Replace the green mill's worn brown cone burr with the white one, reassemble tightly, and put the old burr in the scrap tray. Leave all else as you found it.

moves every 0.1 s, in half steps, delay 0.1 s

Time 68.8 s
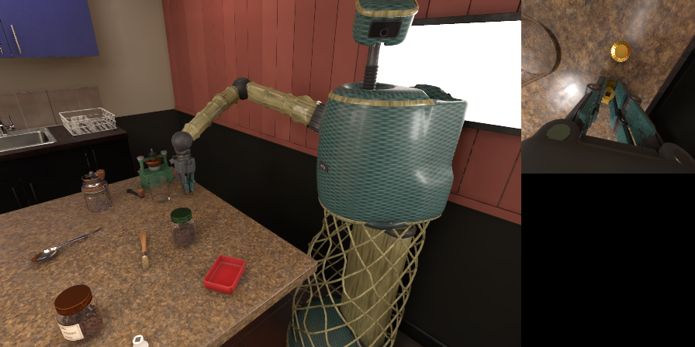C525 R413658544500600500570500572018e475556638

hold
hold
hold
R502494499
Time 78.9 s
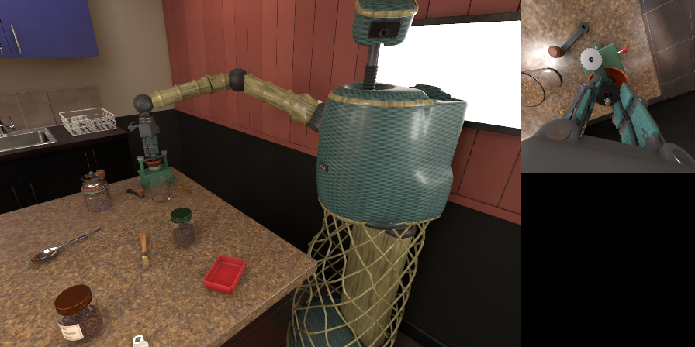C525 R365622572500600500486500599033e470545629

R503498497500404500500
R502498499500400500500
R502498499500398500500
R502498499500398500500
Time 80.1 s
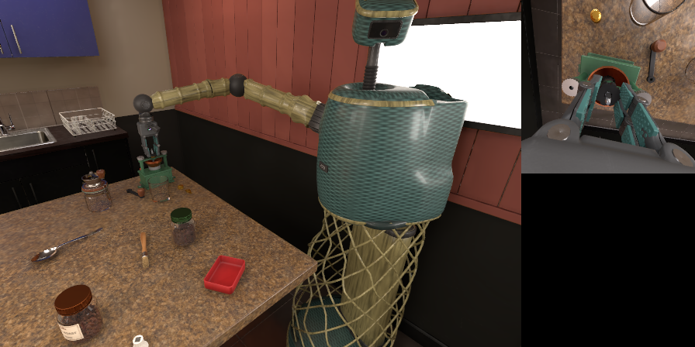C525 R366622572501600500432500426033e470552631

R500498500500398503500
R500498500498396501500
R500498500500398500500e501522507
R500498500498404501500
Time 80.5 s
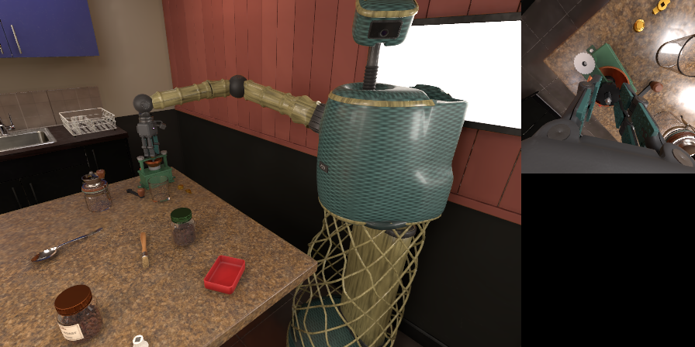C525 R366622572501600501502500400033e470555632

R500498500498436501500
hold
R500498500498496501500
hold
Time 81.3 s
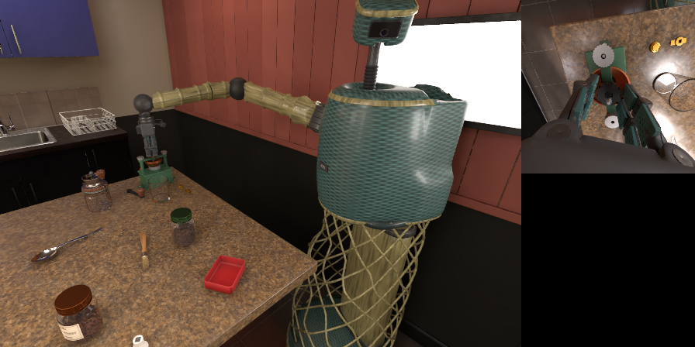C525 R366622572500600500531500405038e470556633

R502498496500528500500
R500498497500558500500
R502498499500586500500
R502498499500600500500
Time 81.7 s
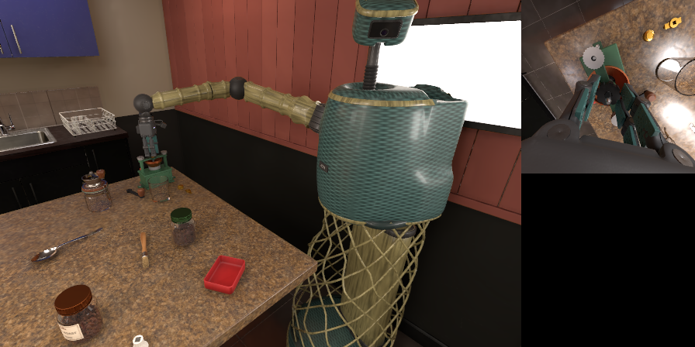C525 R366622572500600500491500400038e470555632

R502500499500602500500e500500500
R503498497500602500500e501480494
R503500497500604500500e502440480
R502496496500606500500e502410465
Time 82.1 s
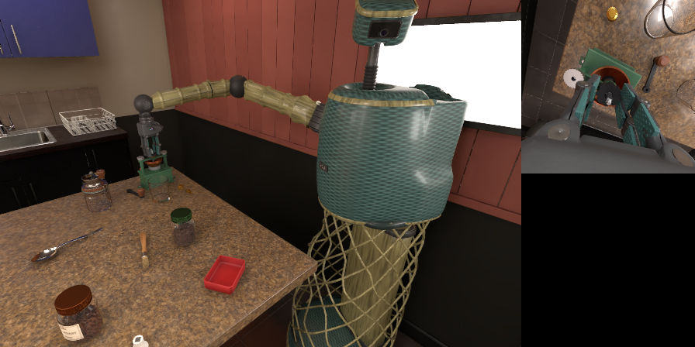C525 R366623572500600500424500435038e470549631

R502494496500608500500e502402455
R502494496500608500500e501428463
R502496499500606500500
R501500502500606500500
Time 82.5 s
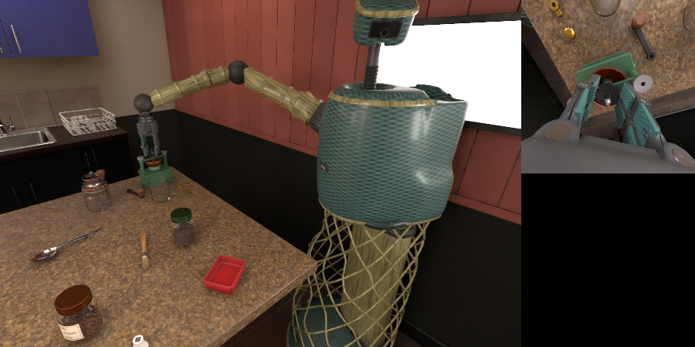C525 R366622572500600500400500509038e471534623

R500500503500608500500
R500498497500608500500
R501498494500606500500e499472477
R503498495500606500500
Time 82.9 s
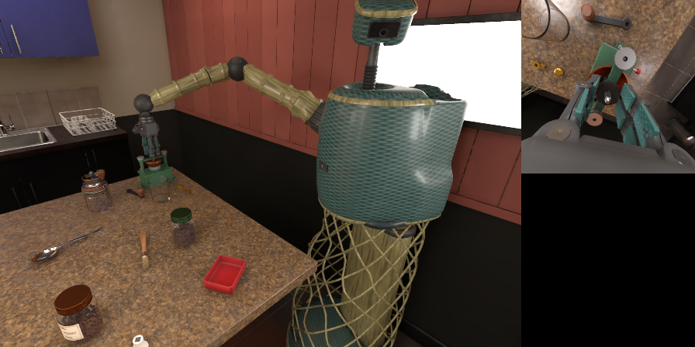C525 R366622572500600500437500578038e471529620

R502496496500606500500
R500498500500602500462
R500498500500568500500
R502498496500528500500
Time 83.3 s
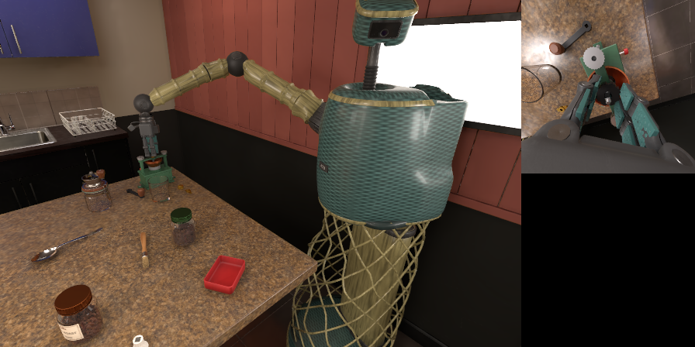C525 R366622572500600500500500600034e471524616

R502498496500494500500
R503498497500470500500
R503498497500438500500
R503498497500408500500e500520518
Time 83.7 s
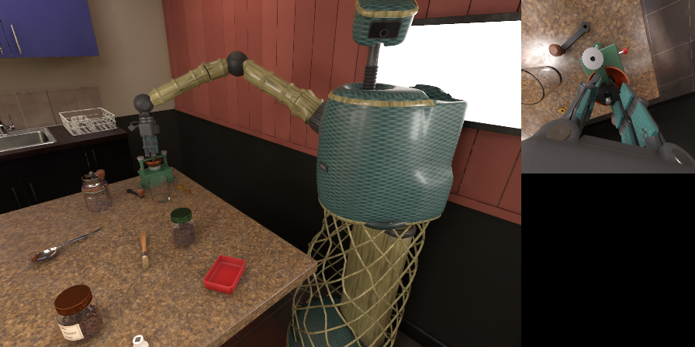C525 R366622572500600500480500598033e471525617

R503498497500394500500
R503498497500392500500
R503498497500392500500
R503498497500392500500
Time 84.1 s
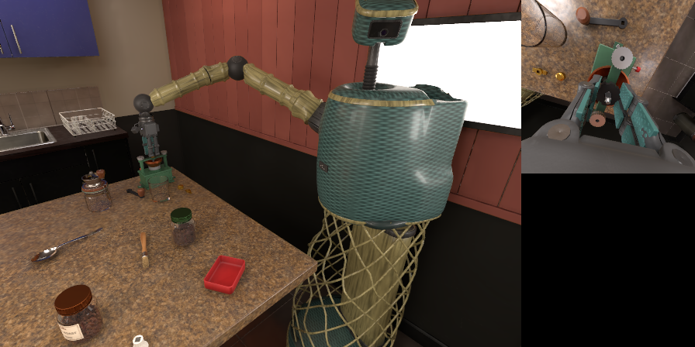C525 R366622572500600500417500555033e471531622

R503498497500392500500
R503498497500392500500
R502498499500392500500
R502498499500392500500
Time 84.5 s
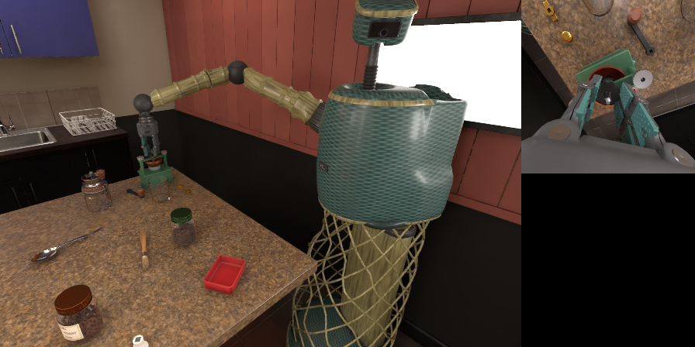C525 R366622572500600500402500478033e471536625

R502498499501392502500
R502498499500392500500
R502498499498392501500
R502498499498394501500
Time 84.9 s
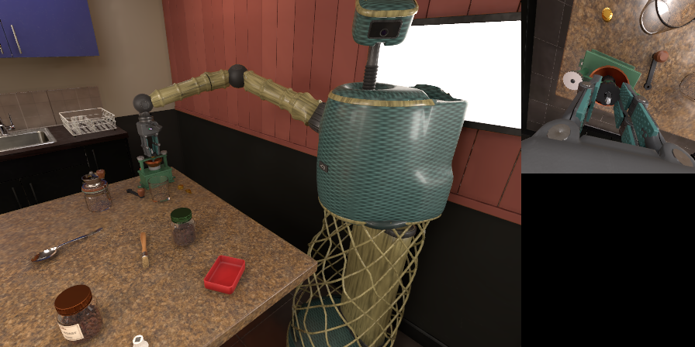C525 R366622572500600500448500415033e471541627

R502498499500394500500e499550521
R502500499498394501500e498582533
R502498499498404501500e500576528
R502498499498440501500
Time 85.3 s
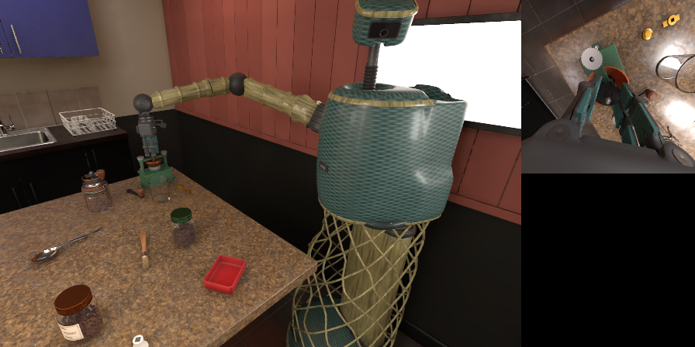C525 R366622572500600501521501402033e470553632

hold
hold
hold
R502498499500498500510
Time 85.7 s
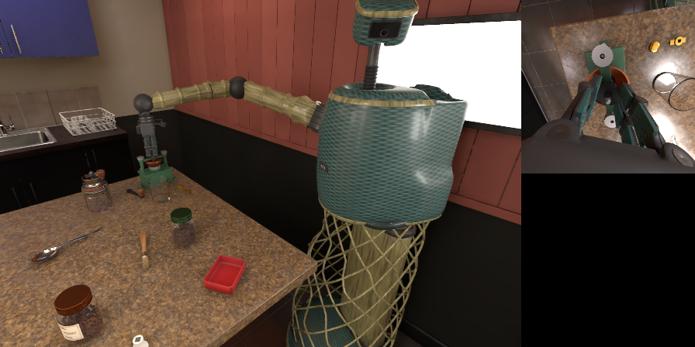C525 R366622572500600500530500405033e470554632

R502498499500498500505
R502498499498512501500
R502498499498532501500
R502498499500562500500
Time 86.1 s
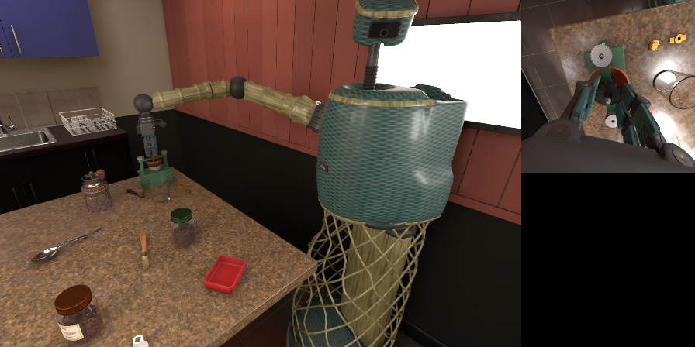C525 R366622572500600500521500402038e470554632

R502500499500588500500
R502500496500604500500e501456486
R502500496499610498500e503416469
R502494496500610500500e503404459
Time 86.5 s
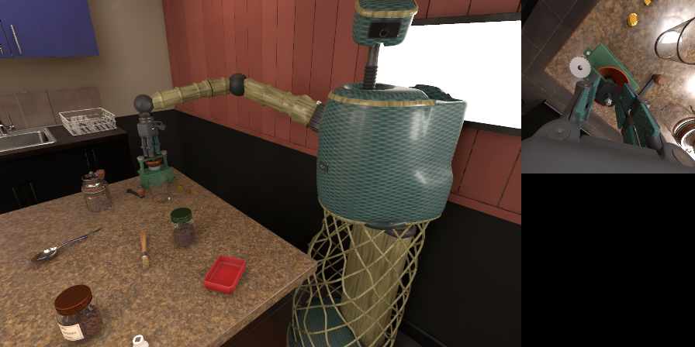C525 R366622572500600500450500413038e470545629

R502494499500608500500e503432469
R502496499500606500500
R501500502500606500500
R500500500500606500500
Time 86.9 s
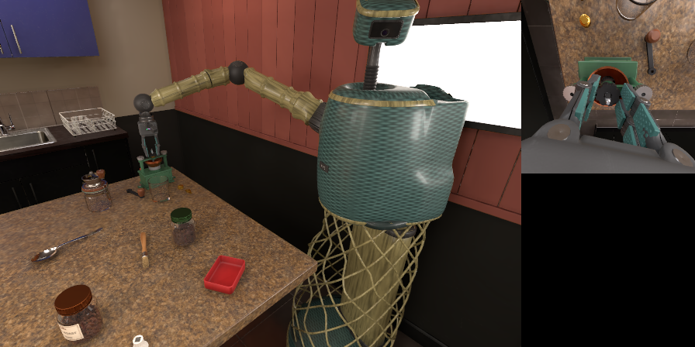C525 R366622572500600500403500475038e471534624

R502498499500608500500
R502496496500608500500
R503496495500606500500e499470477
R502498496500606500500
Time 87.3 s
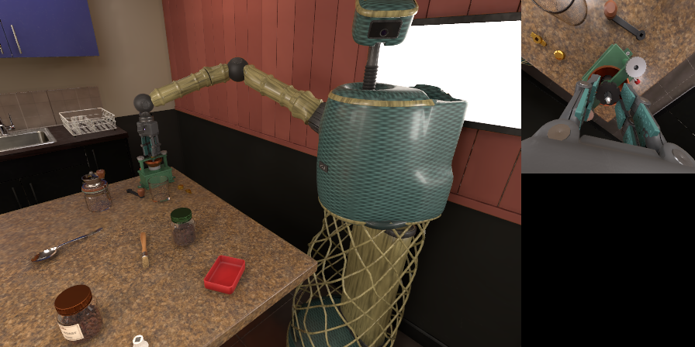C525 R366622572500600500415500552038e471529621

R499498498500606500500
R500500500499606498500
R502500499500608500500
R500496497500594500462
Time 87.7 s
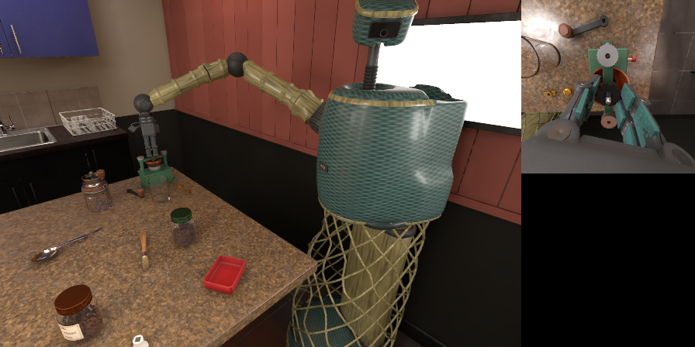C525 R366622572500600500478500598038e471524616

R502496496500556500500
R502498499500516500500
R502500496500486500500
R503500497500460500500e499506506
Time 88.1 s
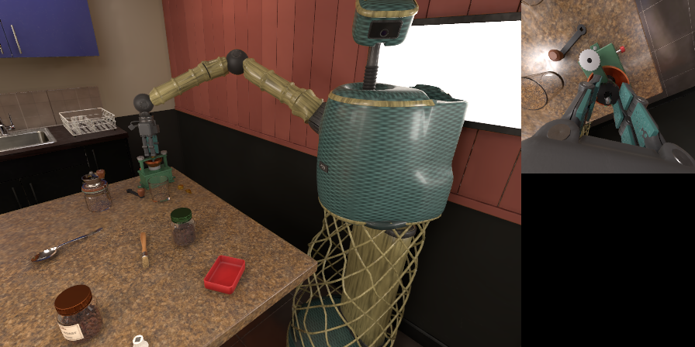C525 R366622572500600500499500600032e471523615

R503500497500428500500
R503500497500404500500
R503500497500394500500
R503500497500392500500
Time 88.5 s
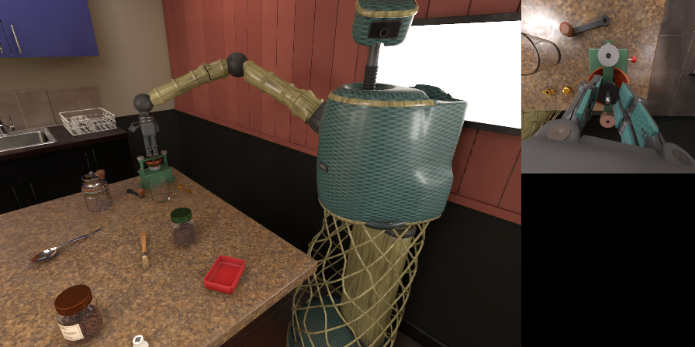C525 R366622572500600500440500580032e471527619

R503500497500392500500
R503500497500392500500e501522517
R503500497500392500500
R503500497500390500500
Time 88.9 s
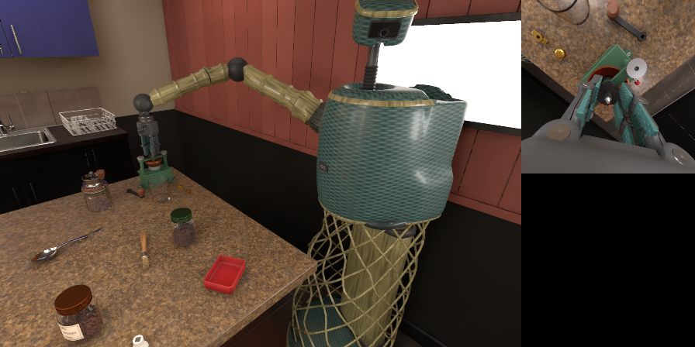C525 R366622572500600500401500513032e471532622

R502500499500390500500
R502500499498392501500
R502498499498392501500
R502498499501392502500
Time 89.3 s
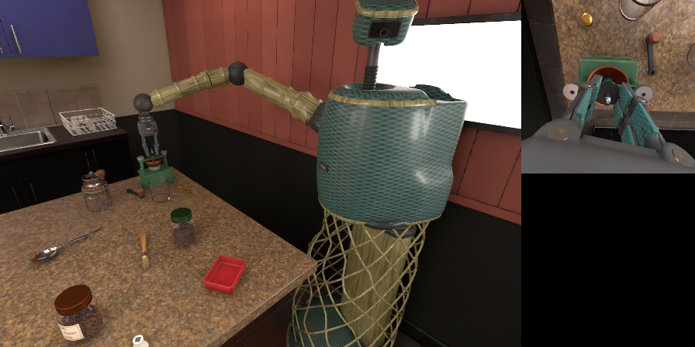C525 R366621572500600500422501437032e471537625

R502496499498392501500
R502494499498394501500e501544523
R502492499498394501500e498574533
R502492499498396501500e498582533
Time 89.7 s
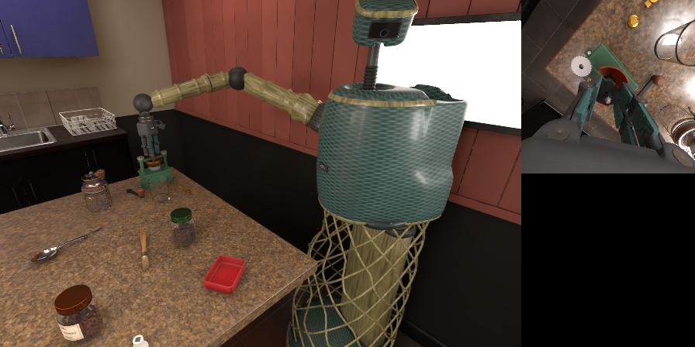C525 R366621572501600500491500400032e470547630

R502490499498414501500e497554518
R502490499498454501500
hold
hold
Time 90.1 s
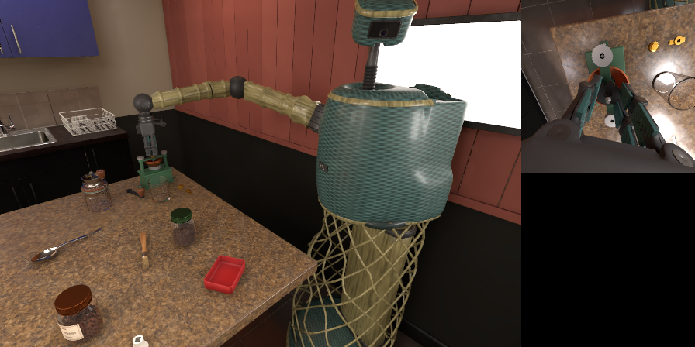C525 R366621572500600500530500405032e470554632

R502494499498498501510
R502500499498500501506
R502502499500522500500
R502502499500550500500
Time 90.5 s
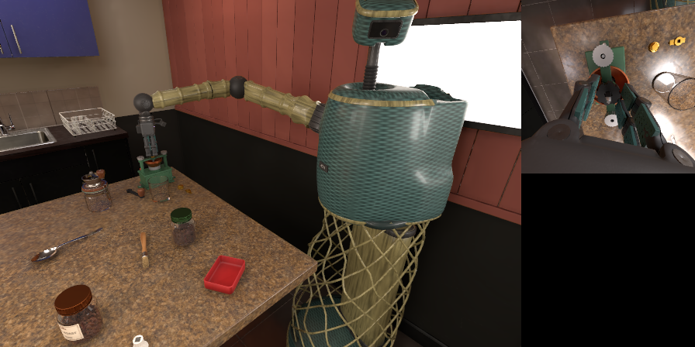C525 R366621572500600500525500403038e470554632

R500500497500576500500e502484496
R503500497500592500500e503450485
R502498496500602500500e503418469
R502494496500606500500e503406459
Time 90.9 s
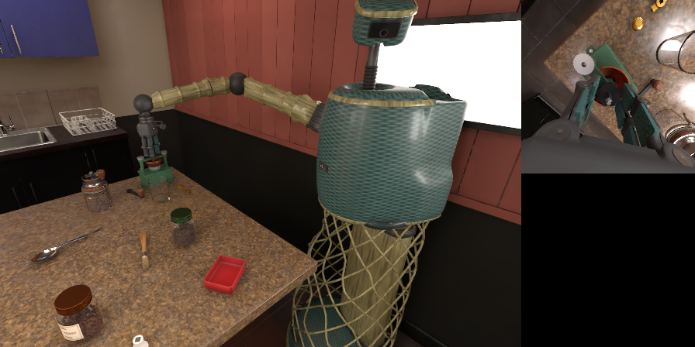C525 R366622572500600500461500408038e470544629

R503494497500606500500e505430468
R502496499500608500500
R501500502500608500500
R500502500500606500500
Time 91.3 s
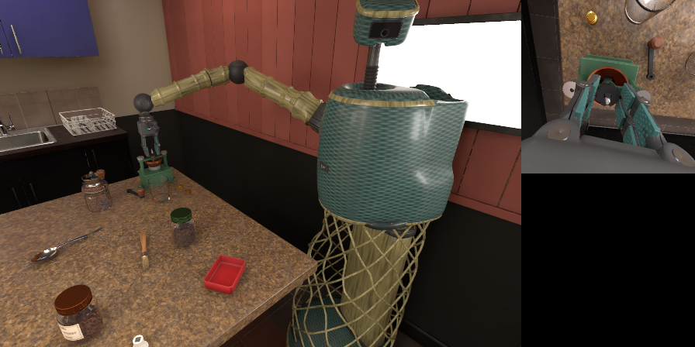C525 R366621572500600500407500464038e471534623

R500500497500606500500
R501496494500606500500e500474482
R503496497500606500500
R503496497500606500500
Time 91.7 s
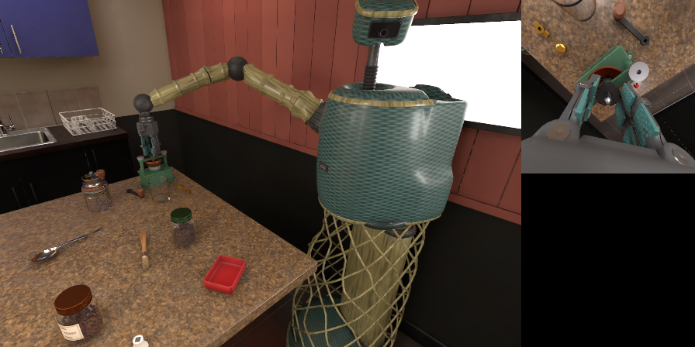C525 R366622572500600500409500541038e471529620

R502498499500606500500e501470476
R500500500500608500500
R500498497500594500462
R500496497500556500500
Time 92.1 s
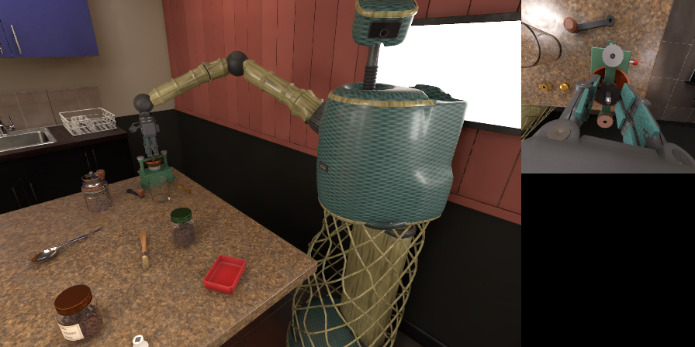C525 R366622572500600500462500593035e471523615

R502498499500514500500
R503498497500474500500
R503498497500444500500
R503498497500416500500e500520518
